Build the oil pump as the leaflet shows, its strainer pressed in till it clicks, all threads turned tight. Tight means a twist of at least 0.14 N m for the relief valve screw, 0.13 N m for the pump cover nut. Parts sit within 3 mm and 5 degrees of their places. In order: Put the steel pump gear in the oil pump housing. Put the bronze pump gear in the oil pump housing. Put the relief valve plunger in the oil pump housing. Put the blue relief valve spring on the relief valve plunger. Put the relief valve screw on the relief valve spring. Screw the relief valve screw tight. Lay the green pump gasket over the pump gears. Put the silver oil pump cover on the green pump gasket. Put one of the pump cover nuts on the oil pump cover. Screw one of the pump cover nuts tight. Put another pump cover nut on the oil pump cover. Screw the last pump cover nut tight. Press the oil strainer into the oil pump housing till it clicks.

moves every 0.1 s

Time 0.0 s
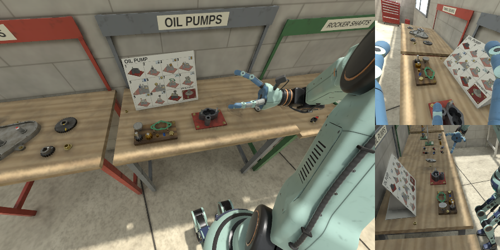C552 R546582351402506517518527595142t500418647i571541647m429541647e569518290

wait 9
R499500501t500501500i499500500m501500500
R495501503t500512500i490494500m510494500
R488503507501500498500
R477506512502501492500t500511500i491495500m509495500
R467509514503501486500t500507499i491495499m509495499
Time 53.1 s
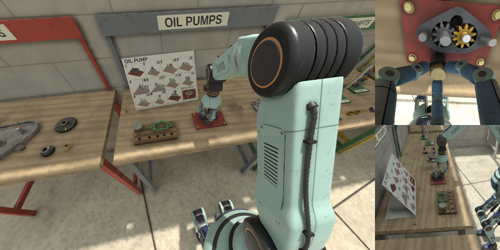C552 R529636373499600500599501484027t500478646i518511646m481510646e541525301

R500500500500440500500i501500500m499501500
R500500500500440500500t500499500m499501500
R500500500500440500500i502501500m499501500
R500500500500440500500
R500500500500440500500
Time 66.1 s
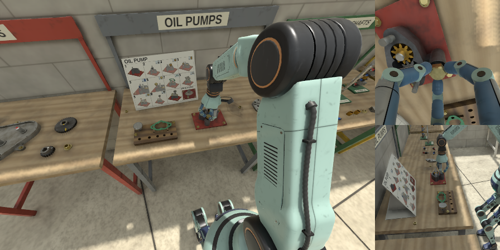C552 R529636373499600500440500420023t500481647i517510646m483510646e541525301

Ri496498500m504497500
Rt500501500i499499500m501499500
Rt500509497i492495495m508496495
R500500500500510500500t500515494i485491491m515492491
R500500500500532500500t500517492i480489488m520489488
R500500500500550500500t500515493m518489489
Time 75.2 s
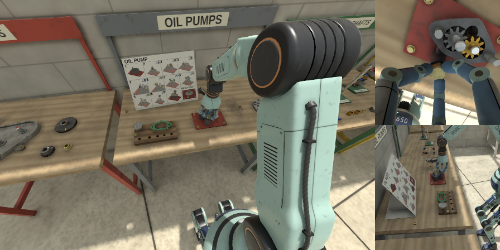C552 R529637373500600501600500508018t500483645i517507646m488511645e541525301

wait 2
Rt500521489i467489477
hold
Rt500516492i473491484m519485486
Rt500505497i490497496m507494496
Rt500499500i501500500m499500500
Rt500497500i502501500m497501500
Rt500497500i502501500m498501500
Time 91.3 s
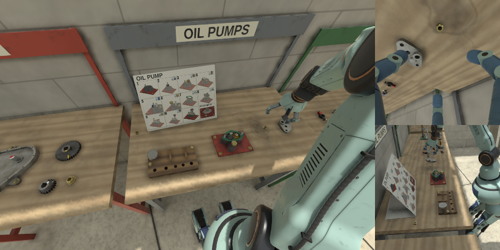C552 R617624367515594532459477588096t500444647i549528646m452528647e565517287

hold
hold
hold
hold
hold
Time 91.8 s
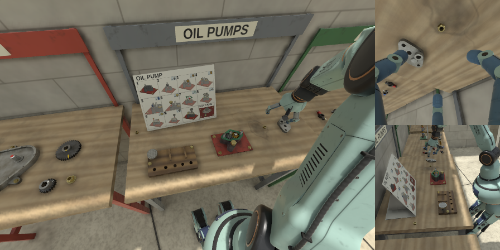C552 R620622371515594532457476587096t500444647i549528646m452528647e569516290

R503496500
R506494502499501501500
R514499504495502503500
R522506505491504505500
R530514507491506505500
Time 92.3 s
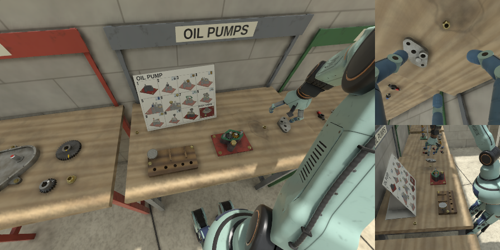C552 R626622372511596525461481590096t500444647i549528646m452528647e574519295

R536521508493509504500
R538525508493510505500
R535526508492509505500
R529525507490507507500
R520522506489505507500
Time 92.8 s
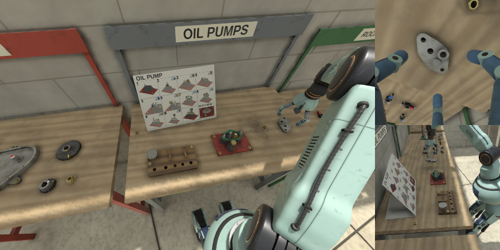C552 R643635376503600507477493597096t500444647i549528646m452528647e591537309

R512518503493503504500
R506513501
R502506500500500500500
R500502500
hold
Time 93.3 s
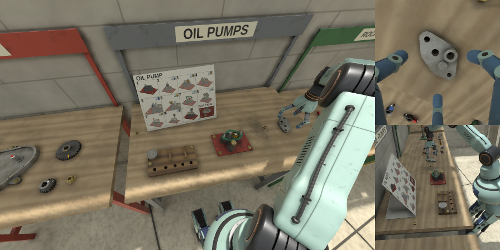C552 R647641377499600501480499598096t500444647i549528646m452528647e596545314

hold
R500507501
R500516501
R500524501
R500526501
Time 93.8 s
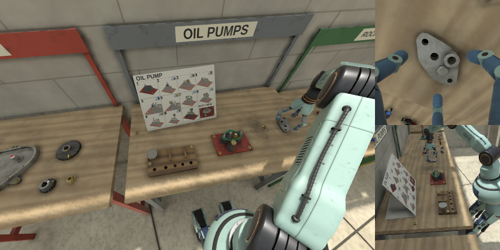C552 R647647377500600501480499598096t500444647i549528646m452528647e597548315

R500520500
R500512500
hold
R500502500
hold
hold
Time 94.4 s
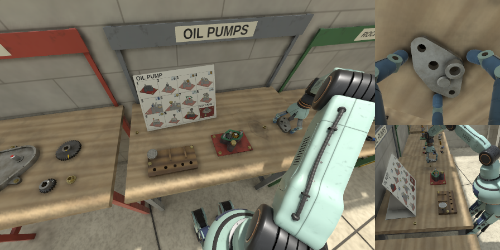C552 R647653377500600501480499598096t500444647i549528646m452528647e598551316

Rt500505500i495498500m504498500
hold
Rm504498500
Rt500503500i495497500m504497500
Rt500504500i496497500m504497500
Rt500504500i496497500m504497500
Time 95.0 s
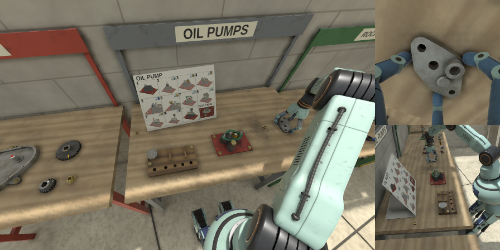C552 R647653377500600501480499598085t500449647i543525646m456526647e598551316

Rt500504500i499500500m504497500
Rt500505500m504498500
Rt500503500i496498500
Rt500507498i489493498m510495498
Rt500512497i481489496m516491496
Rt500513497i481488496m518490496
Ri481489496
Rm517493497
Rt500512498
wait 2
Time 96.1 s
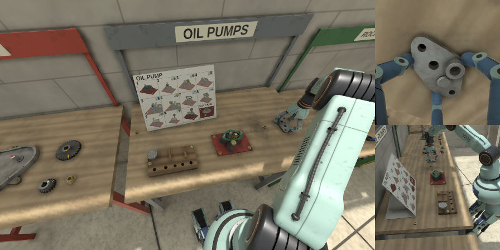C552 R647653377500600501480499598076t500454646i541523646m460522646e598551316

R499494500500501500500
R497487499500502500500
R490480497500504500500
R480475493500507500500
R466474489500511500500
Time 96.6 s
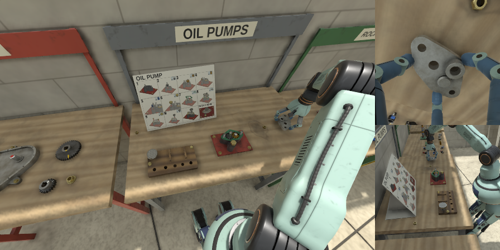C552 R640644375500600501489499599076t500454646i541523646m460522646e594544314

R455477486500514500500m518494497
R447480483499518500500
R442482481499521501500
R440483481500523501500
R439483480500525501500
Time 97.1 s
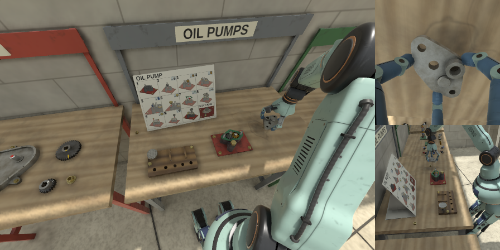C552 R610634365500600501526499596076t500454646i541523646m461523646e575525303

R441483480499525501500
R440483481499525501500
R440483481500523501500
R441484481500521501500
R445488482499518501500
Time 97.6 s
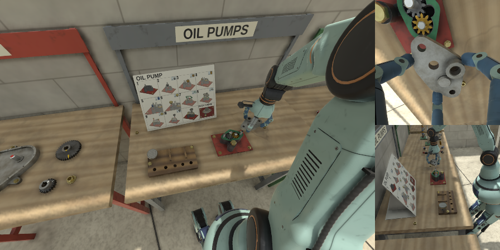C552 R578626354500600501565499576076t500454646i541523646m461523646e559513286

R450493484499515501500
R460501488500511501500
R471508492500507501500
R484512495
R493512498500501501500i481490496m518495496
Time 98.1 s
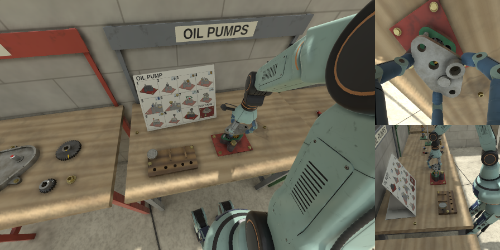C552 R562628348500600501575500566076t500454646i541523646m461523646e554510280

R498507500
R499502500
hold
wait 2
R499500500500501500500
R498502501
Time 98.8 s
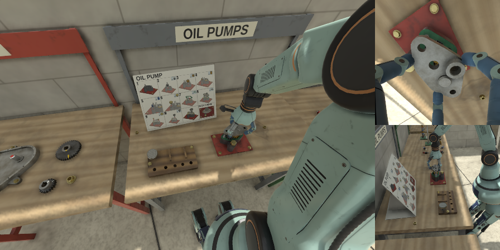C552 R561630348499600501576500566076t500455646i542523646m461523646e553511282

R499503500501501500500
R500504500
R500504500
R500505500i480491497m516494497
R500505500
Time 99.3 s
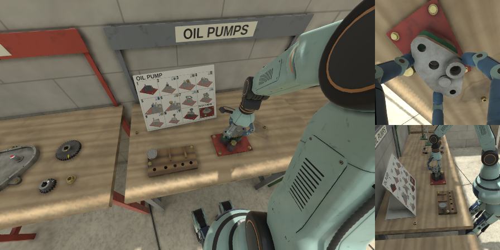C552 R561632348499600502576499565076t500455646i542523646m461523646e553511283

R500505500
R500505500
R500505500
R500504500
R500504500
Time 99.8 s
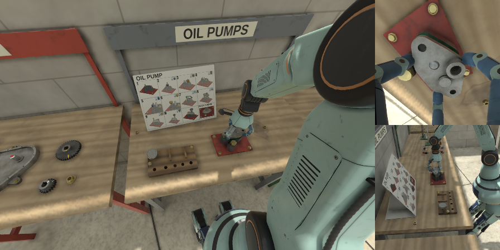C552 R561635348499600502576499565076t500455646i542524647m461523646e554512285

R500505500
R500505500
R500505500
R500505500
R500504500
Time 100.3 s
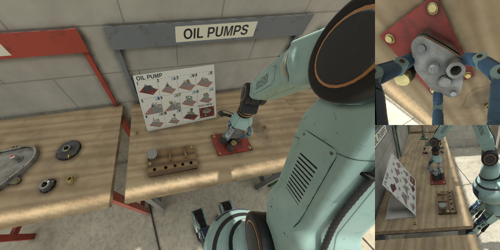C552 R561638348499600502576499565076t500455646i542524647m461523646e554513287

R500504500t501510499i479490496
R500505500
R500505500
hold
hold
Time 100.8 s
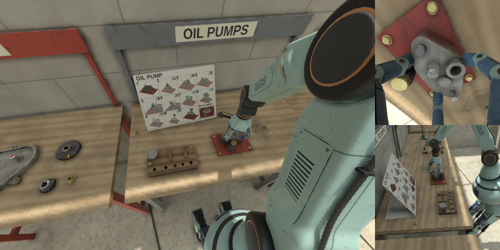C552 R561640348499600502576499565076t500455646i542524647m461523646e554514288

R500501500t501508499i485493497m512495498
Rt500503500i495497500m504498500
Rt500499500i501500500m499501500
Rt500497500i503502500m497502500
Rt500495500i504503500m496503500
Rt500494500i504503500m495503500
Ri502501500m496502500
Rt500498500i499499500m498500500
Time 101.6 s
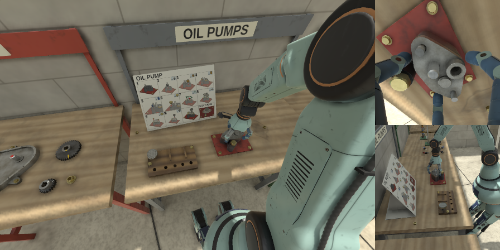C552 R561641348499600502576499565090t500448647i547527647m455527646e554514289

hold
hold
R500493500i499500500
R500485500t500506500i495497500m505497500
R501476500500498500500t500512500i490494500m510494500
R503472501501496500500t500512500i490494500m510494500
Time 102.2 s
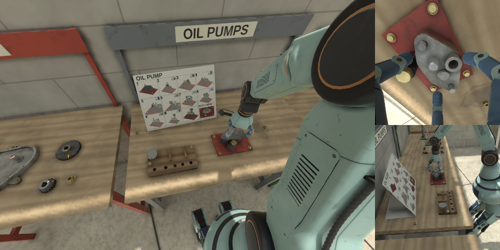C552 R561635348499600502575499566079t500453647i542524647m459524647e554512284

R508475503503493499500t500512500i490494500m510494500
R514482505507488498500t500512500i489494500m510494500
R520489507510484497500t500512500i489494500m510494500
R524494509513481495500t500512500i489494500m510494500
R528500510514476492500t500502499i497499499m502499499
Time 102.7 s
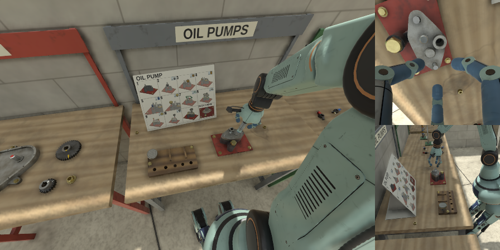C552 R570626352502599517557485581044t500472647i526515647m473515647e554509276

R530503512513472490500t500506498i492495497m508495497
R531505513508469488500t500502499i498499499m502499499
R532506513502468487500t500507499i492495498m508496498
R532505514499467486500t500510497i489493496m511494496
R532506513498467486500t500500501i500500501m501500501
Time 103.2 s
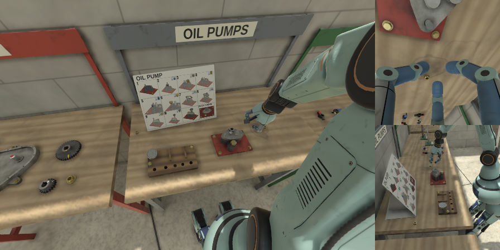C552 R587628360507595531499469595026t500479645i518510644m482511644e558510280

R531506513497468487500t500500501i500500501m500500501
R531506513495468488500t500494503i506504504m495503504
R531507514491469491500i503502502
R531509515486470495500
R529511514482474499500t500499500m499500500
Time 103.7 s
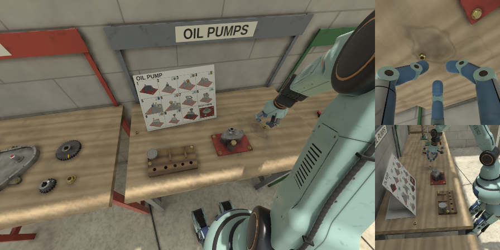C552 R604632367507597523441486579031t500476647i520512647m480512647e567517293

R527513513482478502500
R523516510486481503500
R517517508491486502500
R510516505495492501500
R504513502
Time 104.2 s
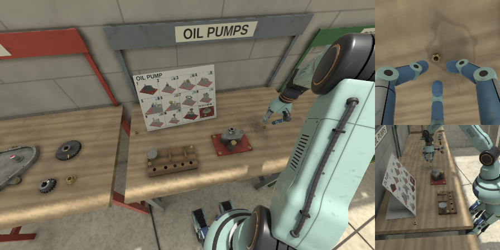C552 R614640372500600500419499559032t500476647i520512647m479512646e577530308

R501507500500499500500
R500503500
hold
R500500500
R500501500
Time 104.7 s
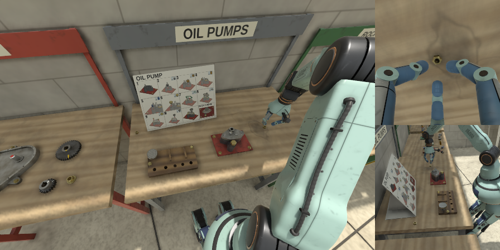C552 R615642372499600500418499558032t500476647i520512647m479512646e578531309

R501507500500496500500
R501514501500492500500
R501520501501491500500
R500523500501492500500
R500519500500495500500
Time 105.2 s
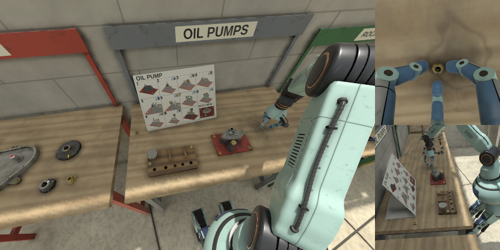C552 R615651372499600501412499547032t500476647i520512647m479512646e580535312

R500512500
hold
R499501500
hold
Ri501501500
R500501500t500505500i496498500m504498500
hold
